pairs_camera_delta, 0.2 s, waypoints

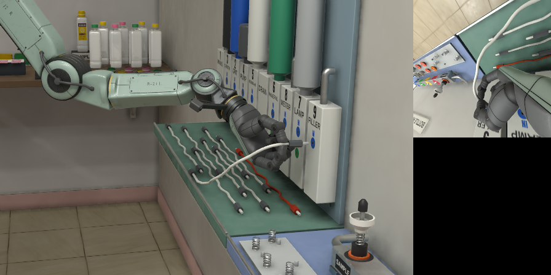R 172 17 1429, 67 4 -74, 22 94 26, 0, tips 24 41 129, 30 59 130, 8 54 76, -13 52 67. Camera 552, 2 -96 -26

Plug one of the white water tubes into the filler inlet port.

position x=+0 y=+0 z=+0 rotation rx=-0.1 ry=+0.0 rz=+0.0 thumb thumb_x=-1 thumb_y=+7 thumb_z=-3 index index_x=-3 index_y=-7 index_z=-5 middle middle_x=+0 middle_y=+0 middle_z=+1 ring ring_x=+0 ring_y=+0 ring_z=+0
